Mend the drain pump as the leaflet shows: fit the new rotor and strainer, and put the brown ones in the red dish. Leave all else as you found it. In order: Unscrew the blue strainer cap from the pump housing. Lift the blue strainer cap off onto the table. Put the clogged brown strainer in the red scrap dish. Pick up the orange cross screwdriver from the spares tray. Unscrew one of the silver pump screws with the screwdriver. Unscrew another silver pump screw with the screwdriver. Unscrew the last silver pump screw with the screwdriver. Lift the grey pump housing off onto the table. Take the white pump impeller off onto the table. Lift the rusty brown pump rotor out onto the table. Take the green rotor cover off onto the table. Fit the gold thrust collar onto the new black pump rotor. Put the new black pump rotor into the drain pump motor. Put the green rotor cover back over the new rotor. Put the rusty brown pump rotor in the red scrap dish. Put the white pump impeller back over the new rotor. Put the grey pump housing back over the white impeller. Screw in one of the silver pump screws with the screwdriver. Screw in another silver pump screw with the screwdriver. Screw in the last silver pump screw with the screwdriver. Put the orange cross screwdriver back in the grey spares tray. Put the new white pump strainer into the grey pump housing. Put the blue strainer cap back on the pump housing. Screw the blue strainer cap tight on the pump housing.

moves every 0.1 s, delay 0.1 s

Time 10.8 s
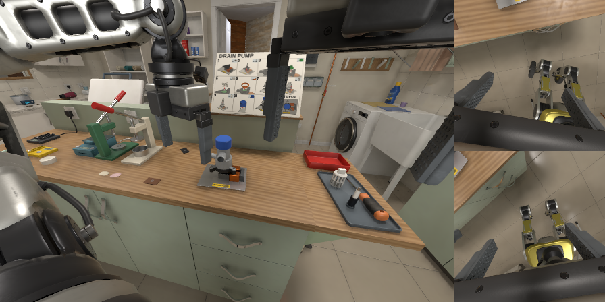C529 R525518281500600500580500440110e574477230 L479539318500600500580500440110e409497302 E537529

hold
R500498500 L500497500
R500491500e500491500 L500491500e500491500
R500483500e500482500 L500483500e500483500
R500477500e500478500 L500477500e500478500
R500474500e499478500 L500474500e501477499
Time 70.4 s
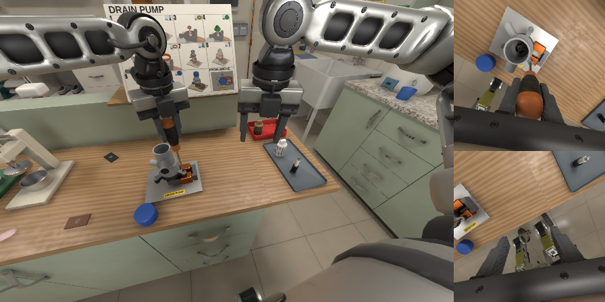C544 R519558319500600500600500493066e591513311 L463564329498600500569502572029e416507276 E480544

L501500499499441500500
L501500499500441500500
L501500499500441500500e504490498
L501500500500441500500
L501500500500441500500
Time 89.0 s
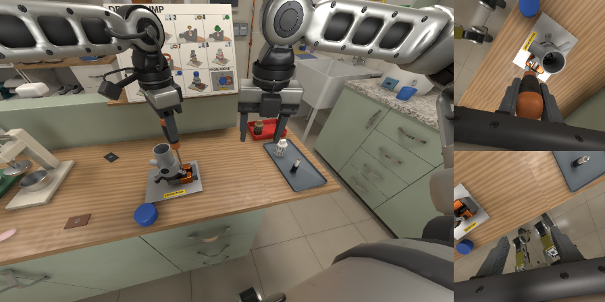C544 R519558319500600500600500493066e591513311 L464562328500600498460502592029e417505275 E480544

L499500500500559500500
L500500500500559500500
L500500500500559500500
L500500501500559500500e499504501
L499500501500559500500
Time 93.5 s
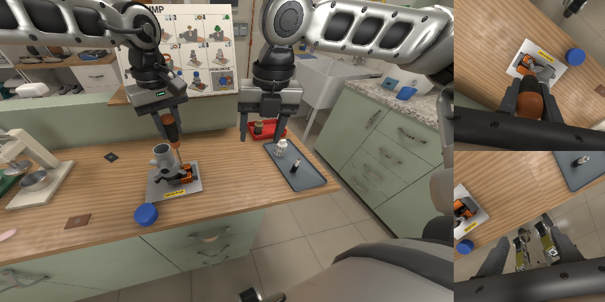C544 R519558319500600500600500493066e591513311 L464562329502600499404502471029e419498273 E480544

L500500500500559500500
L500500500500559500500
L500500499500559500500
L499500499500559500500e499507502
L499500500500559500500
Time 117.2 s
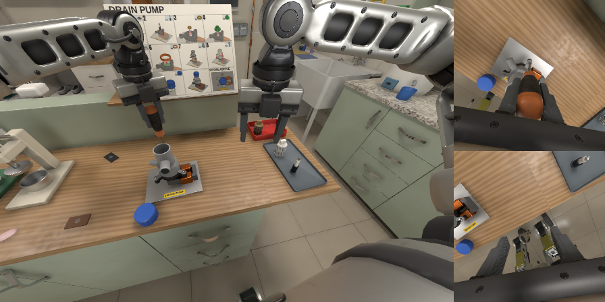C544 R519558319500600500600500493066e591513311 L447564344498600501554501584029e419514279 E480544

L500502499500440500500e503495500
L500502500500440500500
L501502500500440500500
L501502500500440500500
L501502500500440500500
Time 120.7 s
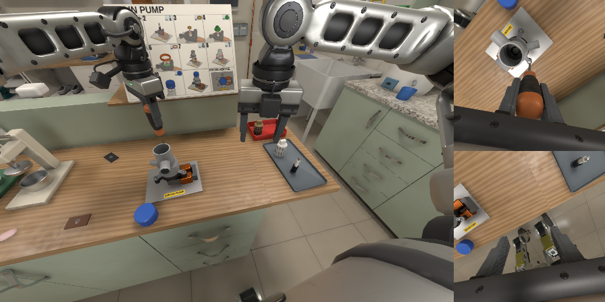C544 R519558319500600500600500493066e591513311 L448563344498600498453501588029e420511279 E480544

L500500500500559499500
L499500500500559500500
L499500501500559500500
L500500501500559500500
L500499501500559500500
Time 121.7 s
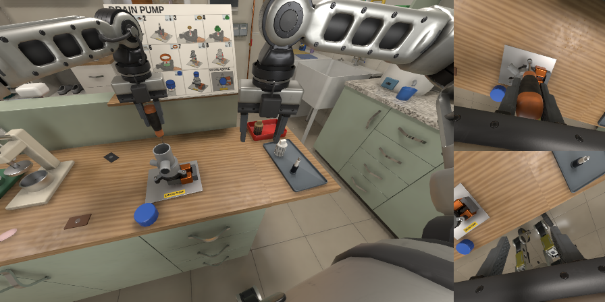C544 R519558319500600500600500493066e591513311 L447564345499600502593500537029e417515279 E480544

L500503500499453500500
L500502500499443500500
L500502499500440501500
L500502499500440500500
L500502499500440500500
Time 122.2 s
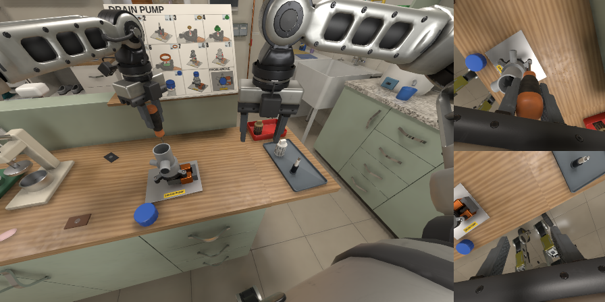C544 R519558319500600500600500493066e591513311 L447564344498600500513501599029e419513279 E480544

L501502500500440500500
L501502500500440500500
L501502500500440500500
L501502500500439500500
L501502500500439500500e502494499
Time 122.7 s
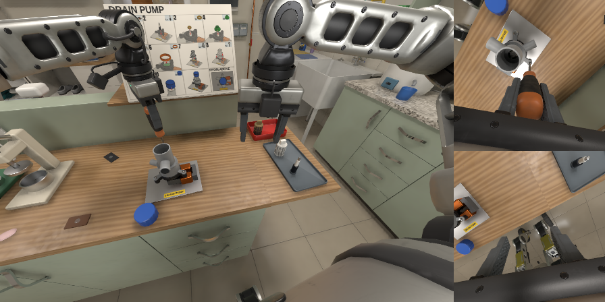C544 R519558319500600500600500493066e591513311 L448564344499600498423501564029e420512279 E480544

L501502501500440500500
L501502501500440500500
L501502501500440500500
L500502501501440500500
L500502501500440500500
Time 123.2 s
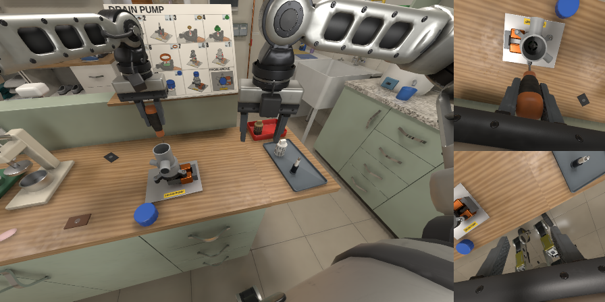C544 R519558319500600500600500493066e591513311 L448564344501600498409500459029e421509278 E480544

L500502502500440500500
L500502502500440501500
L500502501500440501500
L499502501501439500500e500491497
L499502501501439500500
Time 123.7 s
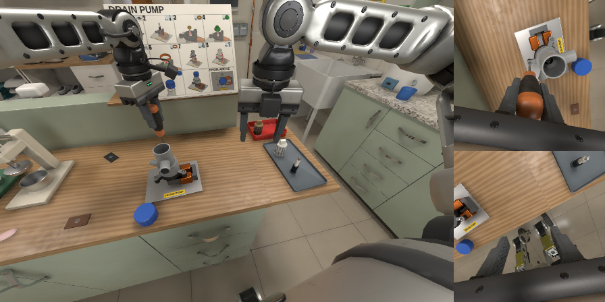C544 R519558319500600500600500493066e591513311 L448564345502600500498500400029e421506277 E480544

L499502501500444500500
L499502501500465501500
L499502501500487501500
hold
hold
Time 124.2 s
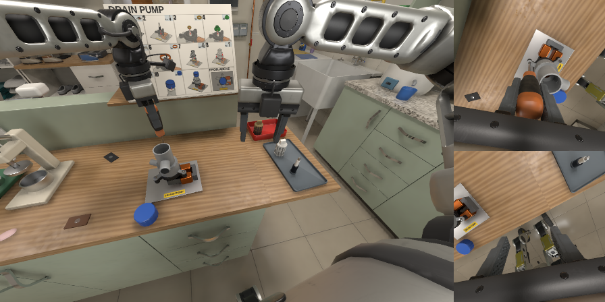C544 R519558319500600500600500493066e591513311 L448564345501600501549500413029e422504277 E480544

L500497500
L500493500500504500500
L500493500500524500500
L501497500500547500500
L500501499500557500500
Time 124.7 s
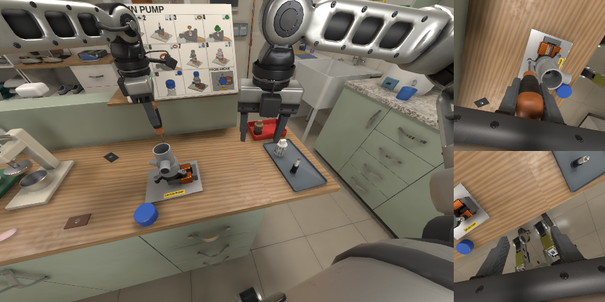C544 R519558319500600500600500493066e591513311 L448562345501600501514500401029e422505277 E480544

L500502499500558500500
L500501499500559500500
L501501500500559500500
L501500500500559500500
L500500499500559500500
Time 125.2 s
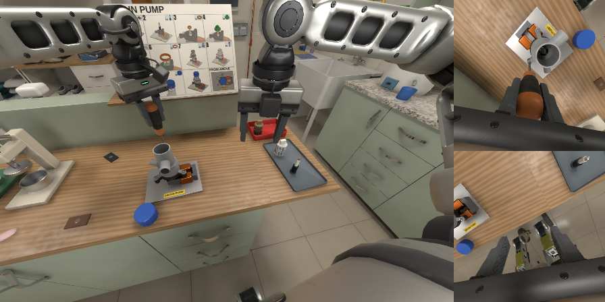C544 R519558319500600500600500493066e591513311 L448562345501600499418500443029e421509278 E480544

L499500499500559500500
L500500499500559500500e500501500
L500500500500559500500
L500500500500559500500
L499500500500559500500
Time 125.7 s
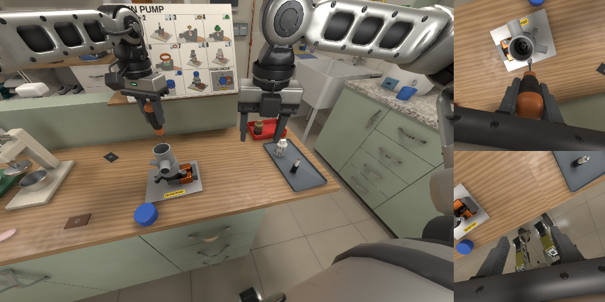C544 R519558319500600500600500493066e591513311 L448562344499600498413500549029e421510279 E480544

L499500499500559500500
L499500500500559500500
L499499500499559500500
L500499500499559500500
L500500501500559500500
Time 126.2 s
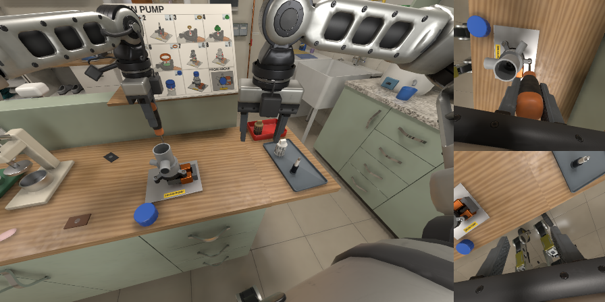C544 R519558319500600500600500493066e591513311 L448562344498600499506501600029e420513279 E480544

L500500501500559500500
L499500501500559500500
L500500500500559500500
L500501500500555500500e498500500
L500504500499534500500
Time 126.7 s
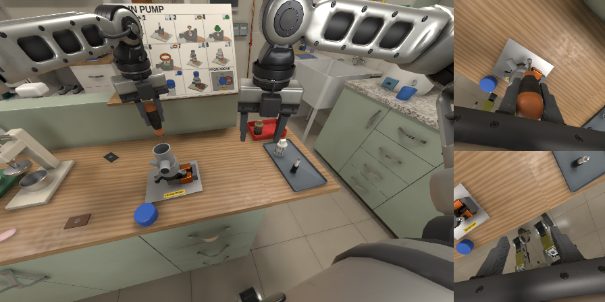C544 R519558319500600500600500493066e591513311 L447563345499600502592501540029e418514278 E480544

L500506500500508500500
L500505500500477500500
L500503500500453500500
L500503499499443500500
L500502499500441500500
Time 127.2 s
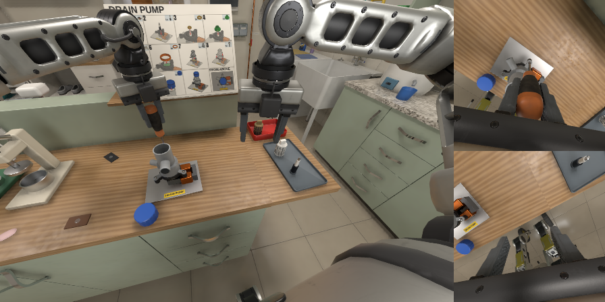C544 R519558319500600500600500493066e591513311 L447564345498600501563501577029e419514279 E480544

L500502499500440500500
L501502499500440500500
L501502500500440500500
L501502500500440499500e502496500
L501502500500440499500
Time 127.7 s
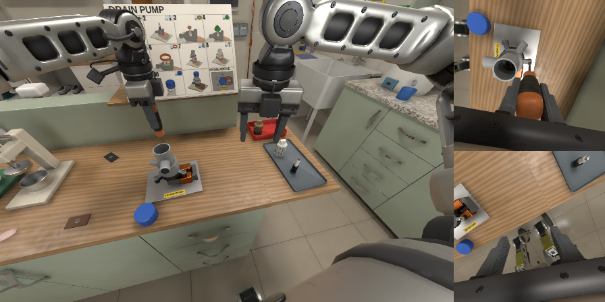C544 R519558319500600500600500493066e591513311 L448564344498600499458500591029e420512279 E480544

L501502500500440500500
L502502500500440500500
L501502500500440500500
L501502501500440500500
L501502501500440499500
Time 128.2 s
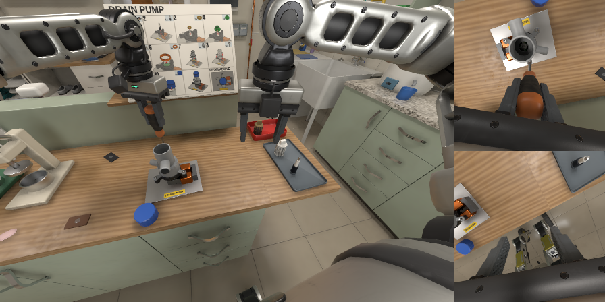C544 R519558319500600500600500493066e591513311 L448564344500600498400500502029e421511279 E480544

L501502501500440500500e500495497
L501502501500440500500
L500502501500440500500
L500502501500440500500
L500502501500440500500
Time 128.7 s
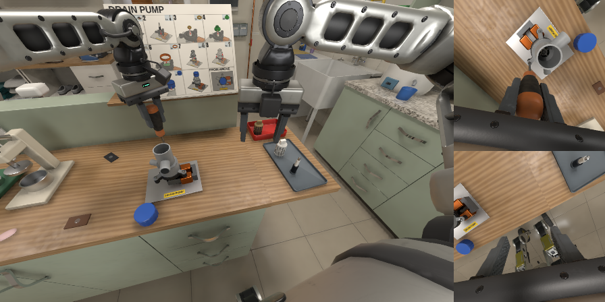C544 R519558319500600500600500493066e591513311 L448564345502600500465500406029e421508278 E480544

L500502501500440500500e502492498
L499502501500440500500
L499502501500445500500
L500501500500469500500
L500500500500494500500
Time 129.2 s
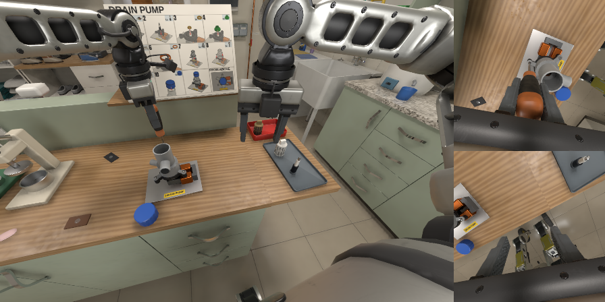C544 R519558319500600500600500493066e591513311 L448564345501600501545501411029e422505277 E480544

L500497500500503500500
L500495500
L500492500
L500490500
hold
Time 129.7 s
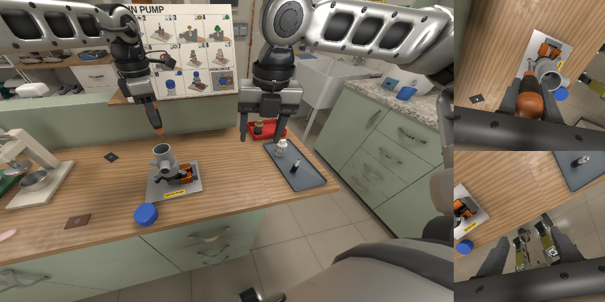C544 R519558319500600500600500493066e591513311 L448561345501600501543501410029e422504276 E480544

hold
hold
L499496500500524500500
L499492499500548500500
L496491497500555500500
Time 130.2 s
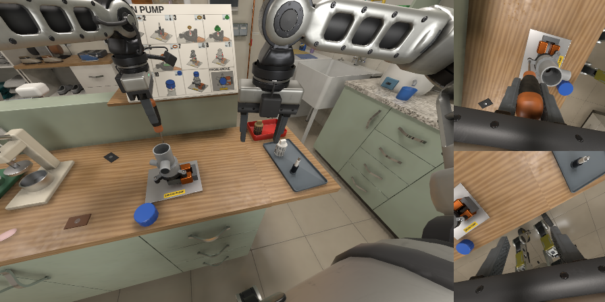C544 R519558319500600500600500493066e591513311 L448559345502600501509501400029e422504277 E480544

L495492496500555500500
L494493495500556500500
L493494494500556500500
L492495492500556500500
L491497491500556500500
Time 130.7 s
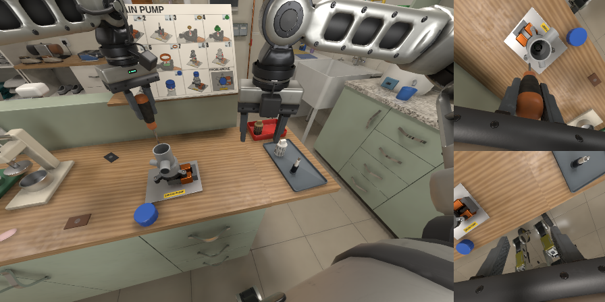C544 R519558319500600500600500493066e591513311 L444555341502600499418501443029e417505275 E480544

L491499490500555500500e488499493
L492500489500555500500
L493499488500556500500
L494499486500556500500
L495500486500556500500
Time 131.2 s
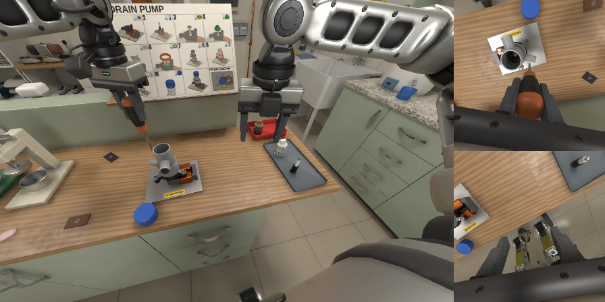C544 R519558319500600500600500493066e591512311 L440554335500600498410500543029e409506271 E480544

L497500486499556500500
L500500486499556500500
L501500487500556500500
L502501488500555500500e490501493
L503502489499555500500
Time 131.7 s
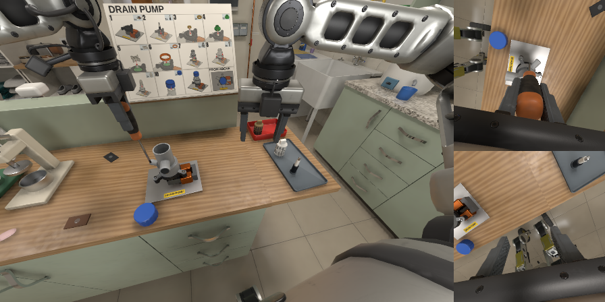C544 R519558319500600500600500493066e591513311 L440555328498600500494500600029e403508267 E480544

L503504490499556500500
L503507491500556500500
L503508493500556500500
L504508495499556500500
L503508497499555500500
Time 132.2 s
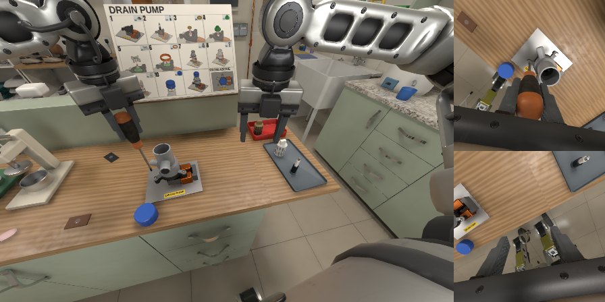C544 R519558319500600500600500493066e591513311 L442559323498600501589501545029e399513266 E480544

L502508498500552500500e497506499
L501505499500532500500e498501498
L501501499500511500500
L501499500500502500500
L500500500
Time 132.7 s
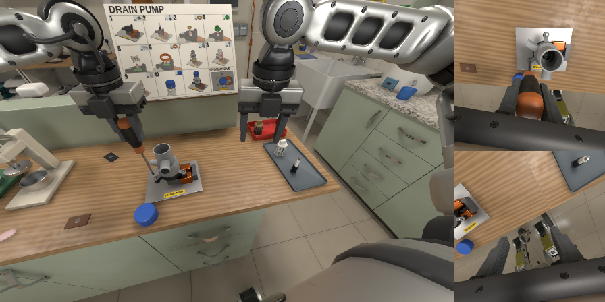C544 R519558319500600500600500493066e591513311 L442561323499600502600501507029e399514265 E480544

hold
L500504500
L500507500500500499500
L500507500
L500506500
L500506500
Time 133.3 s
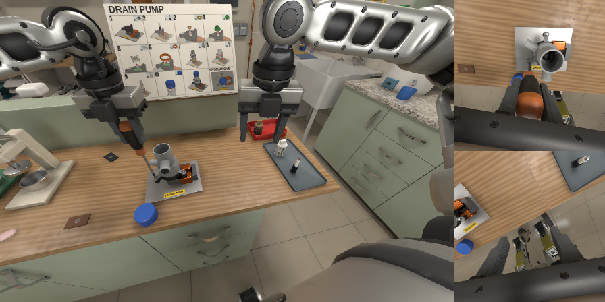C544 R519558319500600500600500493066e591513311 L442564323500600502600500507029e398515265 E480544

L499505500500496500500
L500503500500475500500
L500502499500453500500
L500502499500443500500
L500502500500441500500
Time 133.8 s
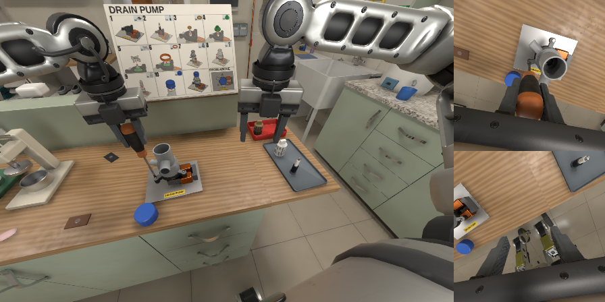C544 R519558319500600500600500493066e591513311 L442564323499600502586500551029e398515265 E480544

L500502500500440500500
L500502499500440500500e502494500
L500502499500440500500
L500502500500441500500
L501502500500441500500e502493499
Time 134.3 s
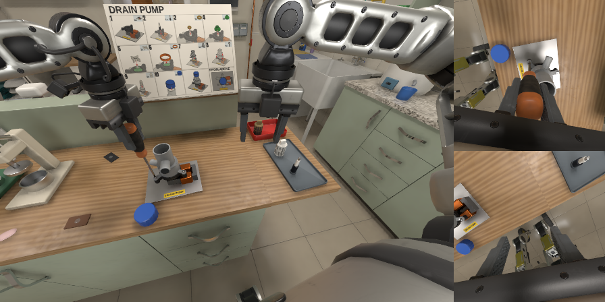C544 R519558319500600500600500493066e591513311 L442564323498600499480500598029e399512266 E480544

L501502500500440500500
L501502500500440500500
L501502500500440500500
L501502500500440500500
L500502501500441500500e502492498
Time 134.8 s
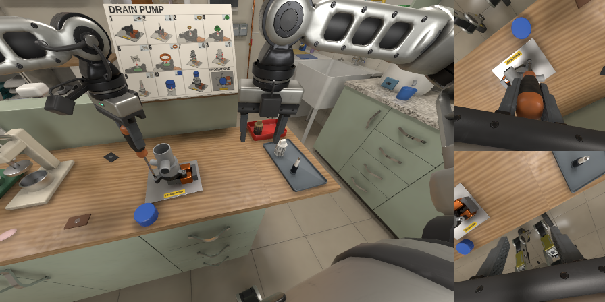C544 R519558319500600500600500493066e591513311 L442564322499600498406500535029e400509265 E480544

L500502501500441500500
L500502501500440500500
L501502501500440500500
L500502501500441500500
L500502501500441500500
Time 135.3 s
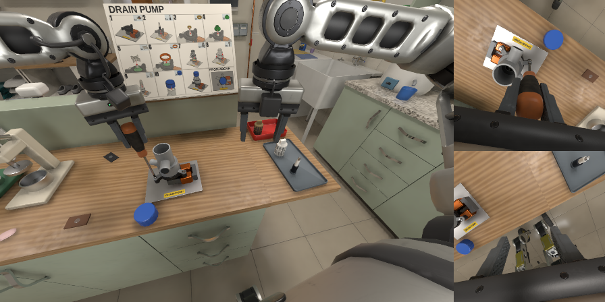C544 R519558319500600500600500493066e591513311 L442564323502600499435500424029e401504264 E480544

L500502501500440500500e504487497
L500502501500440500500
L500502501500445500500
L500497501500466500500
L500493500500491500500
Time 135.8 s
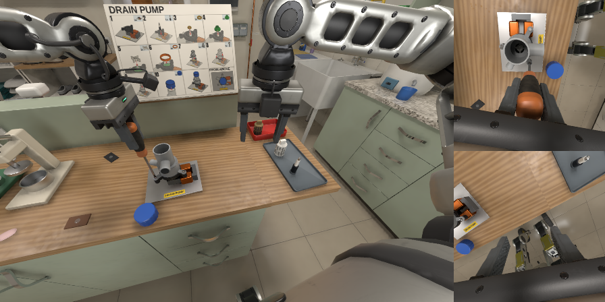C544 R519558319500600500600500493066e591513311 L442564323502600500523500403029e403499263 E480544

L500493500500522500500
L500497499500547500500
L500501499500557500500
L500502500500559500500
L500502500500559500500
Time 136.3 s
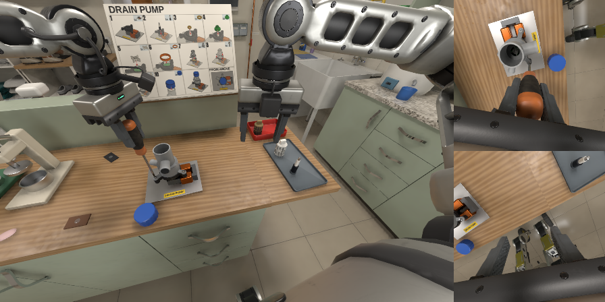C544 R519558319500600500600500493066e591513311 L442563323502600499459500409029e401503264 E480544

L500501499500559500500
L500500499500559500500e499506502
L500499499500559500500
L500500500500559500500
L500500500500559500500
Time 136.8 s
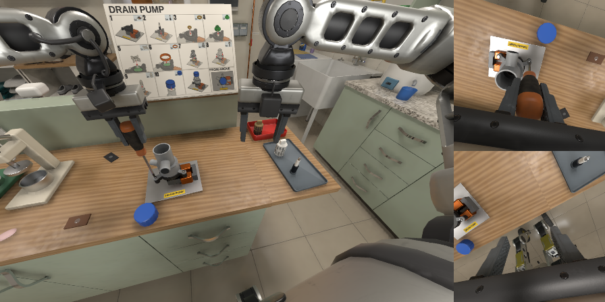C544 R519558319500600500600500493066e591513311 L442563322500600498400500497029e401507265 E480544

L500500500500559500500
L499500499500559500500e498504500
L499500500500559500500
L499500500500559499500
L499500500499559500500
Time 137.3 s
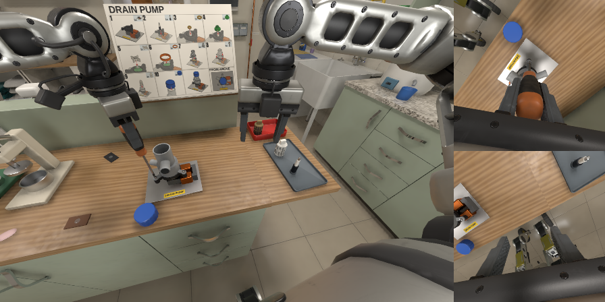C544 R519558319500600500600500493066e591513311 L442563322498600499454500589029e399511265 E480544

L499500500500559500500
L500500501500559500500
L500499501500559500500e499502500
L500500501500559500500
L500500501500559500500
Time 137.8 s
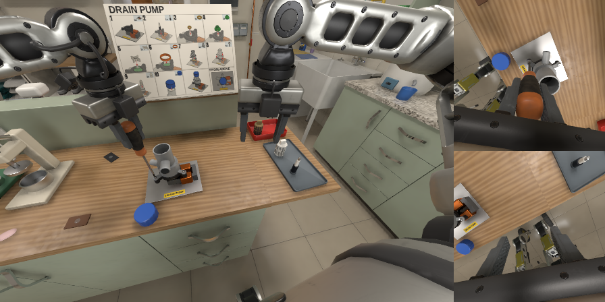C544 R519558319500600500600500493066e591513311 L442563323498600501559500580029e398514265 E480544

L500500500500559500500
L500500500500555500500
L500504500500534500500
L500507500500508501500
L500505500500477500500
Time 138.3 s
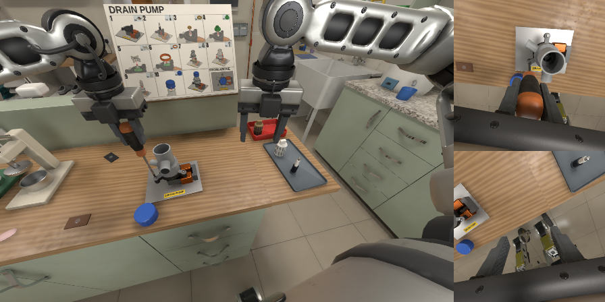C544 R519558319500600500600500493066e591513311 L442564323500600502600500508029e397517265 E480544

L500502500500453500500e502494500
L500502500500442500500
L500502500500440500500
L500502499500440500500
L500502499500440500500
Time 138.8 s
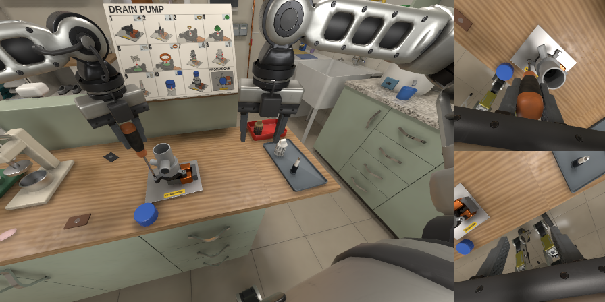C544 R519558319500600500600500493066e591513311 L442564323498600501555500583029e398514266 E480544

L500502500500440500500e502494500
L501502500500440500500
L501502500500440500500
L501502500500440500500
L501502500500439500500e502492499
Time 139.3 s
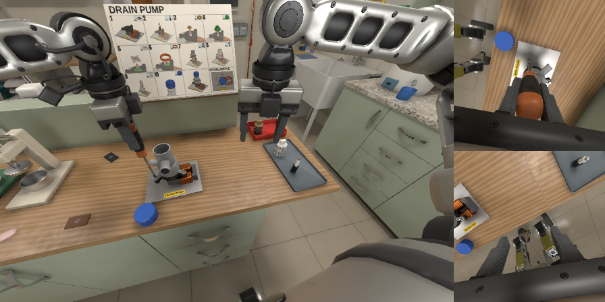C544 R519558319500600500600500493066e591513311 L442564322498600499450500586029e399512266 E480544

L501502500500439500500
L501502500500440500500
L501502501500440500500
L501502501500440500500
L500502501500440500500
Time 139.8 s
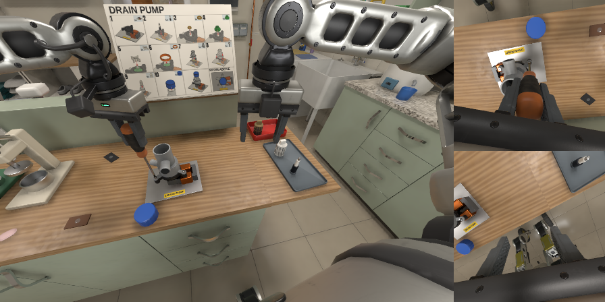C544 R519558319500600500600500493066e591513311 L442564323500600498400500492029e400508265 E480544

L500502501500440500500e502490497
L500502501500440500500
L500502501500440501500
L500502501500440501500
L500502501500440500500
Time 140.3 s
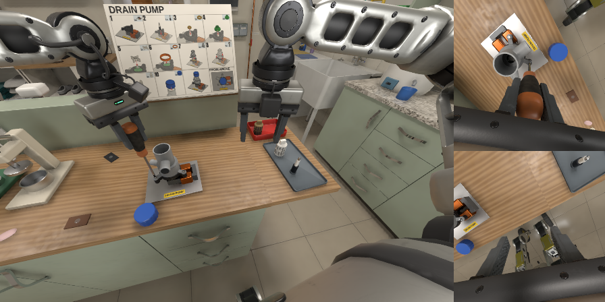C544 R519558319500600500600500493066e591513311 L442564323502600499464500407029e401503264 E480544

L499502501500444500500
L500502500500465500500
L500502500500487501500
hold
L500502500500499500500
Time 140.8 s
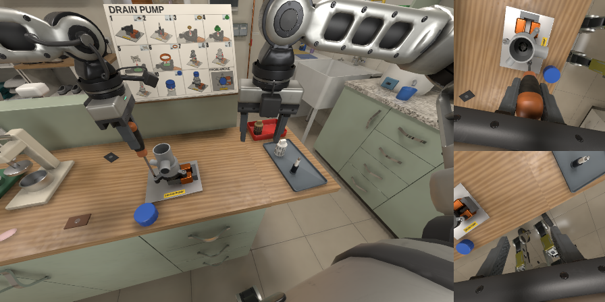C544 R519558319500600500600500493066e591513311 L442564323502600500527500404029e402501263 E480544

hold
hold
L500497500
L500493500500504500500
L500493500500524500500
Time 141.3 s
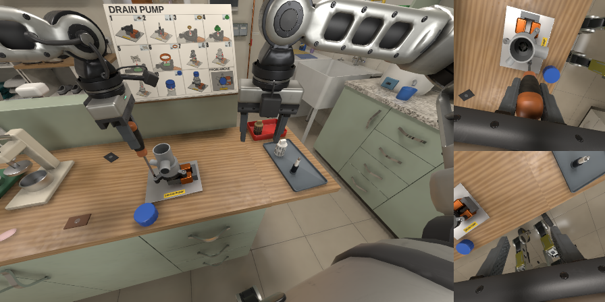C544 R519558319500600500600500493066e591513311 L443563323502600500525500403029e402500263 E480544

L500498500500547500500e499505502
L500501500500557500500
L500502499500559500500
L500502499500559500500
L501500499500559500500
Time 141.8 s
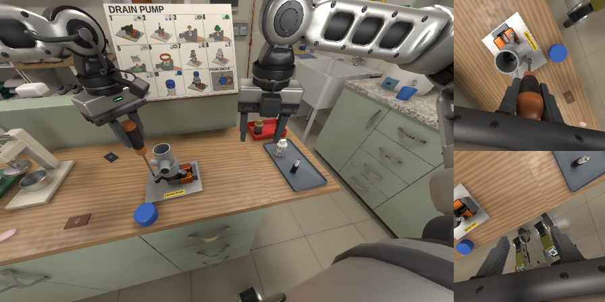C544 R519558319500600500600500493066e591513311 L443563323502600498431500427029e401505264 E480544

L500499500500559500500
L500500500500559500500
L499500499500559500500e499504501
L499500499500559500500
L499500500500559500500
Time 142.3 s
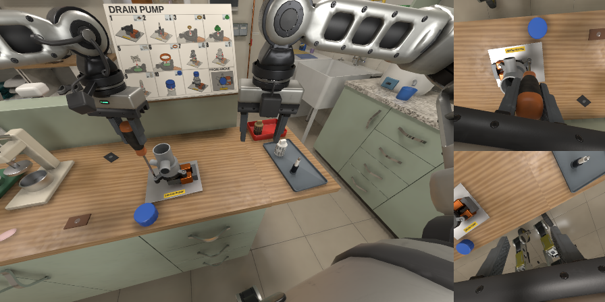C544 R519558319500600500600500493066e591513311 L442563322499600498405500530029e400509265 E480544

L500500500500559500500
L499500500500559500500
L499500500500559500500
L500500500499559500500e499503500
L500500500499559500500
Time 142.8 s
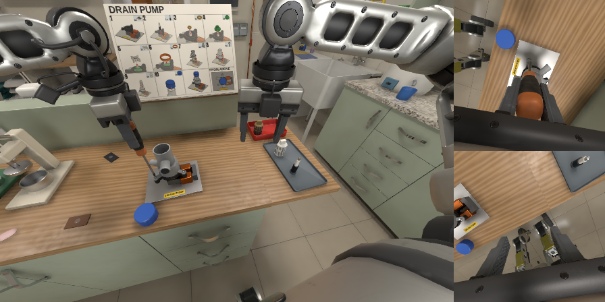C544 R519558319500600500600500493066e591513311 L442563322498600500497500600029e399512266 E480544

L500499501500559500500
L499500501500559500500
L500500500500559500500
L500500500500559500500
L500500501500559500500e499503500
